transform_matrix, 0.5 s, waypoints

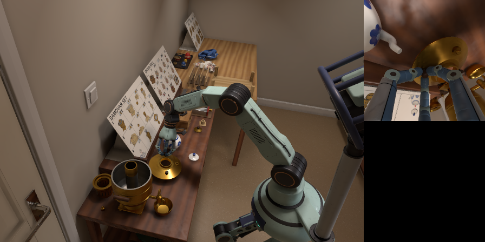R 441 -314 78, 19 28 -94, 23 92 32, 9, tips 0 -13 143, 12 6 143, -10 6 143. Base. Camera 580 656 1039, -17 -78 -61, -98 17 6
matrix: -0.954 0.233 0.187 0.441 0.280 0.917 0.283 -0.314 -0.106 0.322 -0.941 0.078; gripper: 0.009; thumb: 0.000 -0.013 0.143; index: 0.012 0.006 0.143; middle: -0.010 0.006 0.143
base: 0.000 0.000 0.000

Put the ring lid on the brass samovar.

matrix: -0.923 0.322 0.212 0.417 0.374 0.880 0.293 -0.277 -0.092 0.349 -0.933 0.192; gripper: 0.013; thumb: 0.000 0.006 0.131; index: -0.016 -0.009 0.120; middle: 0.017 -0.009 0.121
